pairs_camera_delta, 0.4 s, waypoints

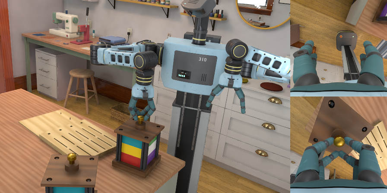R -17 74 1191, -9 93 36, -99 -4 -14, 20, tips 18 -16 130, 19 19 131, -19 6 127, -19 -6 127. L 311 34 1182, -8 93 36, -96 -18 24, 112, tips 19 66 131, 19 -66 131, -19 -66 131, -19 66 131. Base. Camera 712, 8 -93 -36

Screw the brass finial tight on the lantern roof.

R: position x=+16 y=+3 z=-4 rotation rx=-4.9 ry=+51.9 rz=+20.2 grip=-15 thumb thumb_x=+0 thumb_y=+16 thumb_z=-6 index index_x=+0 index_y=-27 index_z=-12 middle middle_x=+0 middle_y=-11 middle_z=-6 ring ring_x=+0 ring_y=+11 ring_z=-6 | L: position x=-1 y=-1 z=+0 rotation rx=-0.1 ry=+0.0 rz=+0.0 | base forward=+0 left=+0 turn_left=+0.0
